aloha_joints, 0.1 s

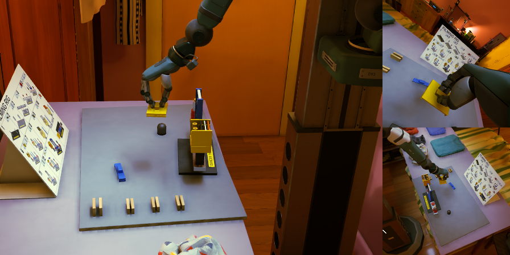R joints 99 45 108 -10 3, -11 -571 222, 3 -1 -100, -20 -98 0, 8, tips 14 30 124, 24 53 126, 7 54 125. Torso joints 835. Base. Camera 1412 -643 885, -88 11 -46, 11 99 4
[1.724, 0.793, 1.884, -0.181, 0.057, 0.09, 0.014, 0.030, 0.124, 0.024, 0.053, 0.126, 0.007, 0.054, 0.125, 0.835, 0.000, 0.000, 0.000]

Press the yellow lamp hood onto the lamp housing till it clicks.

[1.673, 0.690, 2.059, -0.246, 0.064, 0.00, 0.016, 0.044, 0.120, 0.022, 0.047, 0.122, 0.006, 0.049, 0.123, 0.835, 0.000, 0.000, 0.000]
